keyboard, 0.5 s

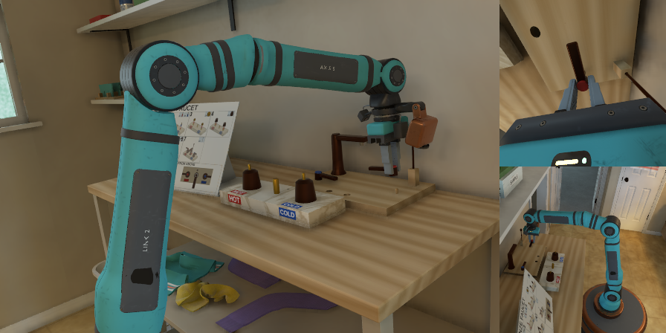R 324 296 1050, 5 100 -5, 77 -1 64, 21. Base. Camera 382, -3 23 97, 99 11 0

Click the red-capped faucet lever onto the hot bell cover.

> a107 r56 w37 i1 j1 x12
